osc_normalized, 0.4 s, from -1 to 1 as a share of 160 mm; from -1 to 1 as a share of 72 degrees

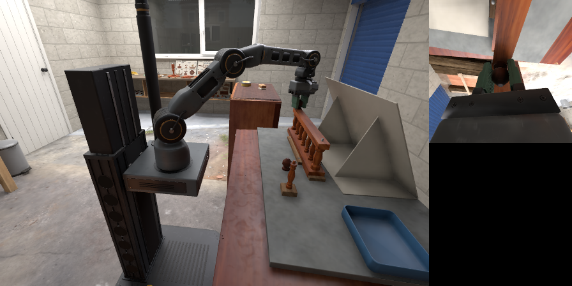R 580 242 160, 1 0 -100, -94 -33 -1, 28. Base. Camera 316 -665 398, -11 89 -44, 99 13 0

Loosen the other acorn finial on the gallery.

[0.002, 0.004, 0.001, 0.000, -0.002, 0.109, 0.08, 0.000, 0.000, 0.000]
